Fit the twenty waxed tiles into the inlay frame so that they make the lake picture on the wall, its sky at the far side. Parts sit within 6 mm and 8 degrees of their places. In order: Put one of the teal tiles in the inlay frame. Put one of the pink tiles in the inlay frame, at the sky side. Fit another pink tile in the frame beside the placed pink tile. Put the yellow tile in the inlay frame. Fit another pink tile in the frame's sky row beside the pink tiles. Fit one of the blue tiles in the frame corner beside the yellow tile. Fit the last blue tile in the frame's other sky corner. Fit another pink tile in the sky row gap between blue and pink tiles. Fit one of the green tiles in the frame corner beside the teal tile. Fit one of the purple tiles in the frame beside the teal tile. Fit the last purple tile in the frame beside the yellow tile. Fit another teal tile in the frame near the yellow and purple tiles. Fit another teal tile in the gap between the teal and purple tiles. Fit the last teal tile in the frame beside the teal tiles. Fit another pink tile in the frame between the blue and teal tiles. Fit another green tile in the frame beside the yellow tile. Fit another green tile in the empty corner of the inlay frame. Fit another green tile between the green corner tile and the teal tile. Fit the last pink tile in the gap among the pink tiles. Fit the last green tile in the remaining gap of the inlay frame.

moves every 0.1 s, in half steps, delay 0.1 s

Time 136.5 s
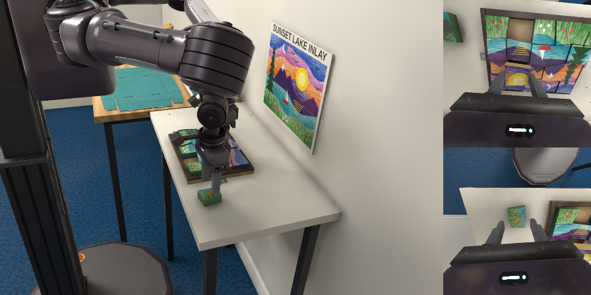C533 R499651438500600500459500591056e499545374 L505647483500600500469500595051e471549543

R497512501e502518501 L496516505501506498500
R497522501e501528498 L496526505
R497526501 L499530504
R497522501 L497528501
R497516501501500498460 L497522501500500500515
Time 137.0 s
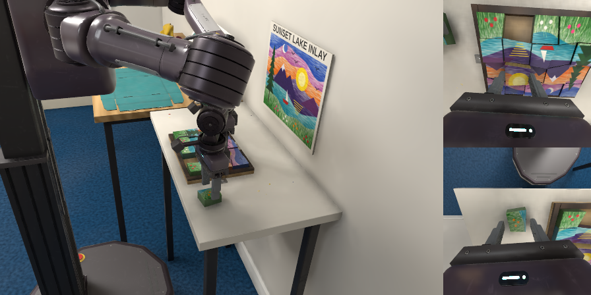C533 R499656438500600500459500591056e500549374 L505653484500600500471500596051e471552542

R497508501500500500460 L497510501500500500507
R497502501500500500460 L497502501
R497500501500500500460
R497500501500500500490
R497500501500500500490
R497500501500500500490
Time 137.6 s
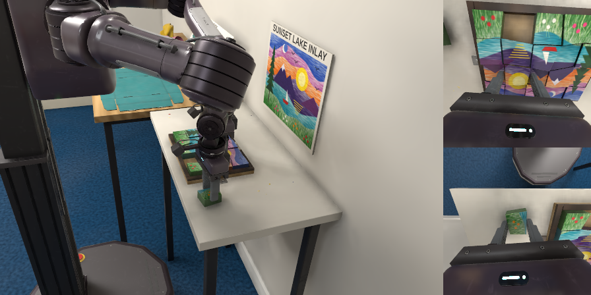C533 R499658438500600500459500591040e500550375 L505656484500600500471500596058e471554541

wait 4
R497486501 L497486501
R497472501 L497472501
R497454501 L496458505
R497444503500504500500 L495454513500500500540
R492450516500520500500 L489464536500500500540
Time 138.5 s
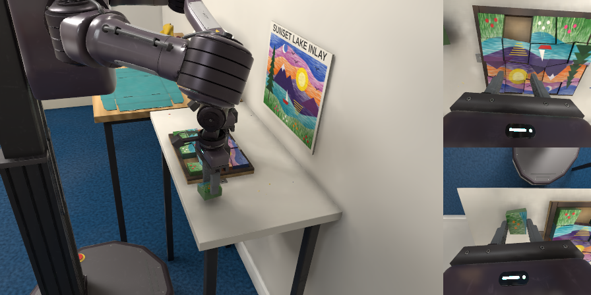C533 R499651438500600500459500591040e499548373 L505649485500600500471500596058e471551543

R484466533498542499500 L485478565500500500540
R476482555498568499500 L484480594500500500540
R470494572500588500500e540508574 L481472612500500500534
R466498579500598500500e540512584 L476460615
R464498578500600500500e534514589 L475452612e438460580
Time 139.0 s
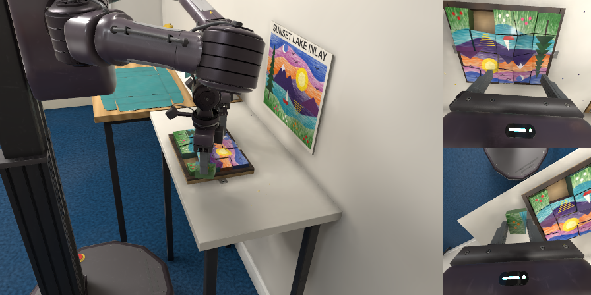C533 R494645451500600500516500599040e504547383 L501641507501600500471500596110e463545561

R464500578500602500500e527520590 L477446611e434442566
R465502579500604500500e521522590 L477444611e427446561
R468504571500596500500e516496593 L480446603e431464552
R472506562502582501500e510478586 L481454589499500502500e439474540
R483504543503556499500e503486556 L487466561e460486524
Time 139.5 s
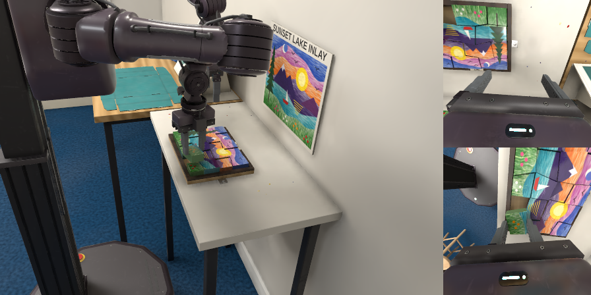C533 R485646472500600500588500547040e512550408 L496627537501600500471500596110e444532580

R491502520500530500500 L494478530e481494510
R496502505500512500500 L497488508
R499500497502504501500
hold
R499498497500500500500 L499500497
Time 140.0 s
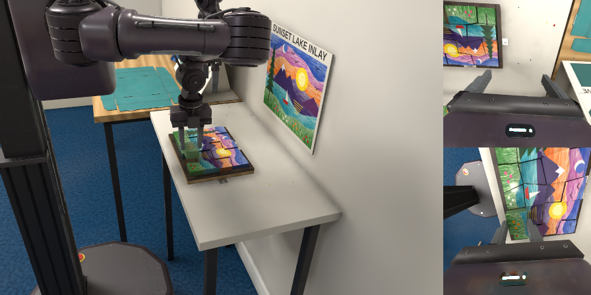C533 R483646477500600500596500527040e512548416 L494623543500600500471500596110e437530584

R498498499
hold
hold
L499498496
hold
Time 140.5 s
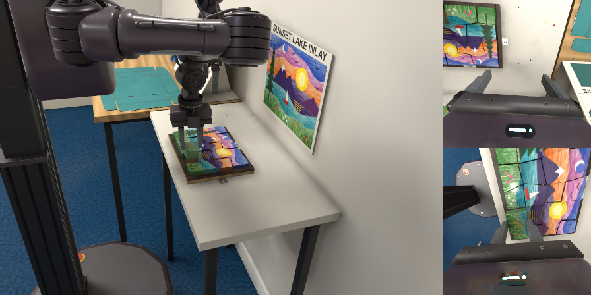C533 R483646477500600500596500527040e512548416 L494623544500600500471500596110e437530584

hold
hold
R499508497
R499516496
R499526497
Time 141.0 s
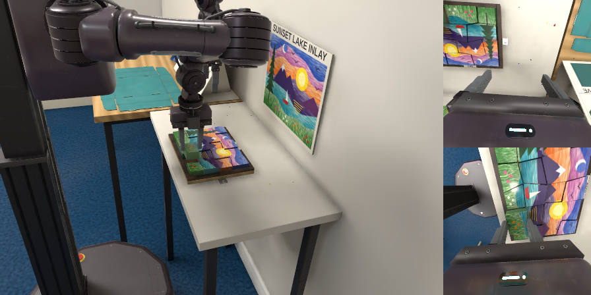C533 R483648477500600500596500527040e512549416 L494623543500600500471500596110e437530583

R500532500
R499528497
R499520497501500498515
R498512499501502498507
R498504499
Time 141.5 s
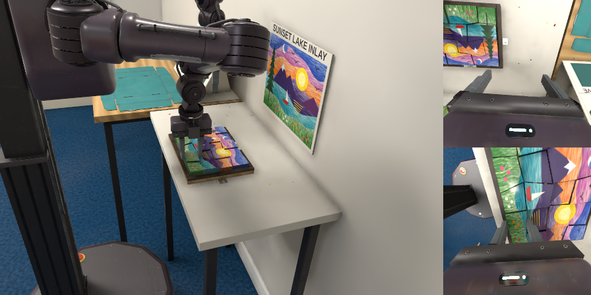C533 R483655477500600500596500527040e512553417 L495623543500600500471500596110e437530583

R498500499500500500500
hold
hold
hold
hold
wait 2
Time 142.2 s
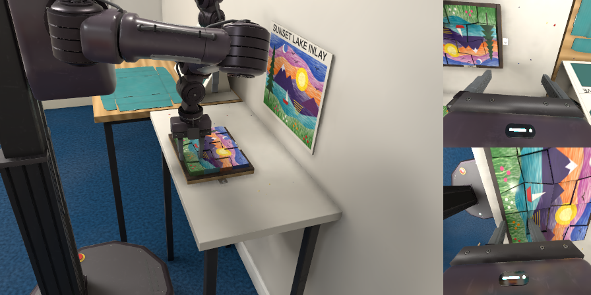C533 R483655477500600500596500527047e512554417 L495623543500600500471500596110e437530583

hold
R501498496
hold
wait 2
R498488499
R499474497
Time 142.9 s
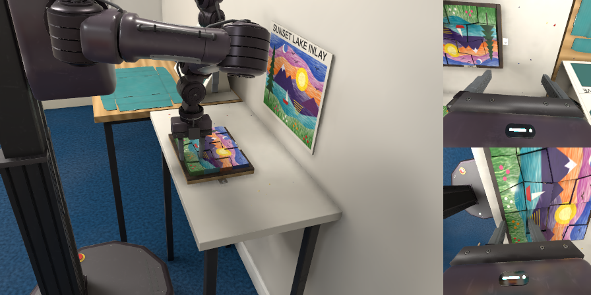C533 R484655476500600500596500527047e512554417 L495623543500600500471500596110e437530583

R501462496
R505458491500500500540
R521466476500500500540
R537478460500500500540e497478444
R556472444500500500540e491468423
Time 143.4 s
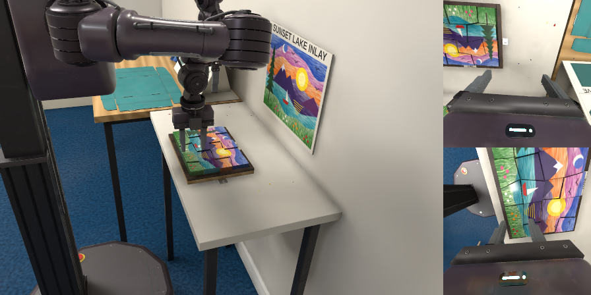C533 R486646474500600500596500527047e512548412 L494623543500600500471500596110e437530583

R567460432500500500540e484464409
R571446432500500500540
R571436432500500500539e469452421
R563434437e466446435
R552438449e469460449
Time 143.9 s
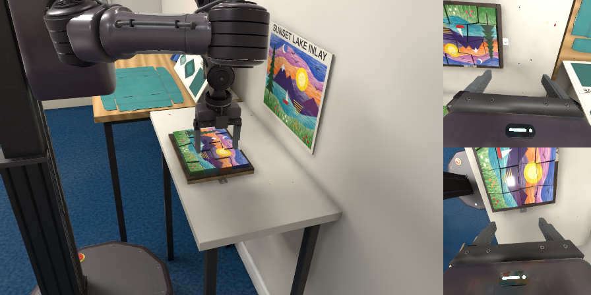C533 R504634457500600500596500527100e506538389 L495623543500600500471500596110e437530584

R534454465e479468476
R517470481e489474496
R506486494e497484503
hold
hold
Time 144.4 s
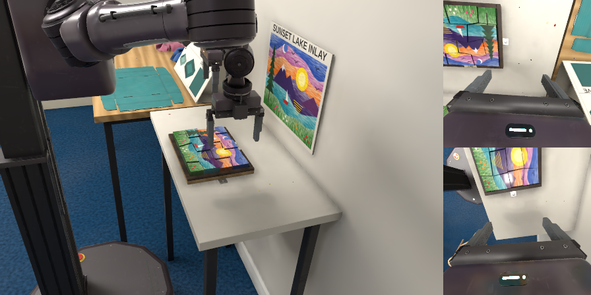C533 R513623449500600500596500527110e500529380 L495623543500600500471500596110e437530583

R498498499
hold
hold
hold
hold
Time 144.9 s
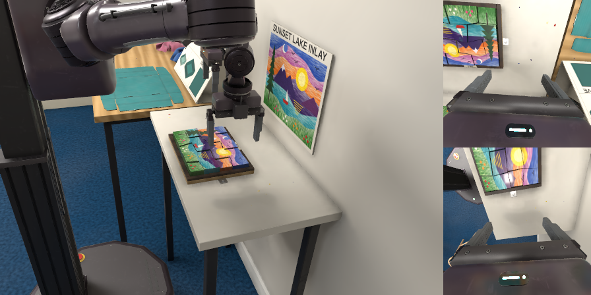C533 R513623449500600500596500527110e501529380 L495623543500600500471500596110e437530583

hold
hold
hold
hold
hold
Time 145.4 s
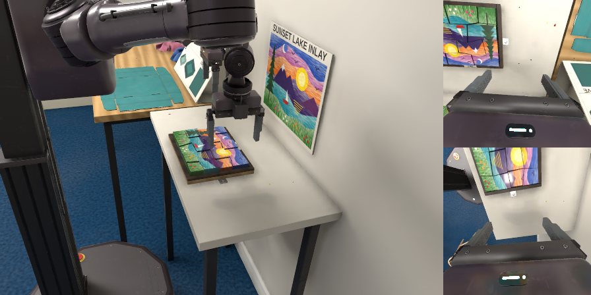C533 R513623449500600500596500527110e501529380 L495623543500600500471500596110e437530583

done
